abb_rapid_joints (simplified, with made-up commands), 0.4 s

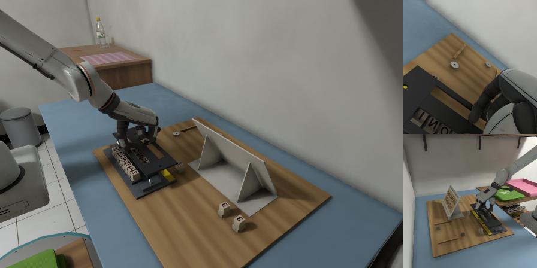R joints 29 -8 138 43 27 -79, 482 -138 70, 1 -1 -100, 100 2 1, 10, tips 24 45 155, 25 88 157, 9 64 89, -15 61 80, -31 60 72. Torso joints 424. Base. Camera 248 -809 511, 51 71 -49, 81 -58 0
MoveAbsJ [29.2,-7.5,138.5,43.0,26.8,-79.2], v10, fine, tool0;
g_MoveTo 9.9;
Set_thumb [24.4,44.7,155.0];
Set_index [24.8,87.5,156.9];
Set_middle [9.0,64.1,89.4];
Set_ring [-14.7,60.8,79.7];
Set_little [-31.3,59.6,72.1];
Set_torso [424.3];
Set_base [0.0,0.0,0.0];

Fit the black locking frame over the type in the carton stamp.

MoveAbsJ [29.1,-7.5,138.4,42.9,26.8,-79.0], v150, fine, tool0;
g_MoveTo 0.0;
Set_thumb [25.5,54.5,150.9];
Set_index [26.2,78.5,152.8];
Set_middle [9.0,64.1,89.9];
Set_ring [-15.0,60.9,79.5];
Set_little [-30.5,59.7,72.0];
Set_base [-43.7,0.0,0.0];
